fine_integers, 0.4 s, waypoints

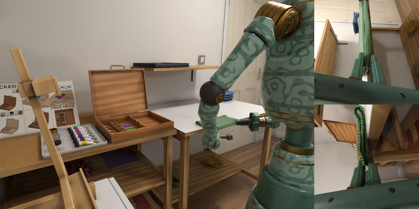R 369 -97 6, 64 76 -10, 8 -19 -98, 8. L 368 128 4, 64 -77 -10, 8 19 -98, 14. Base. Camera -347 945 397, 83 -51 -23, -53 -85 0
36906,-9727,561,-16556,4358,-6713,817,36786,12756,450,-4987,19166,-16262,1426,0,0,0

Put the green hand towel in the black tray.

36900,-9826,556,-16551,4341,-6725,4817,36790,12783,486,-4980,19169,-16267,5426,5,-3,-1
